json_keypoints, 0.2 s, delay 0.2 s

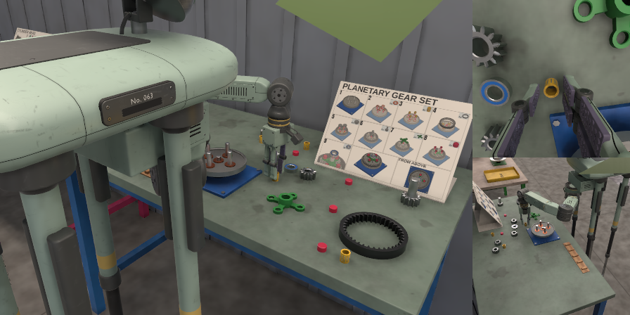R 609 -31 36, 0 0 -100, -98 18 0, 33. Base. Camera -328 -575 600, 72 54 -44, 60 -80 1
{"arm": {"points": [609.1, -32.0, 156.0, 635.5, -36.2, 36.1, 583.1, -26.6, 36.0]}, "base": [0.0, 0.0, 0.000]}

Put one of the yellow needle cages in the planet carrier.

{"arm": {"points": [608.9, -32.6, 147.4, 635.5, -36.9, 27.4, 583.2, -27.3, 27.3]}, "base": [-0.2, 0.1, 0.000]}
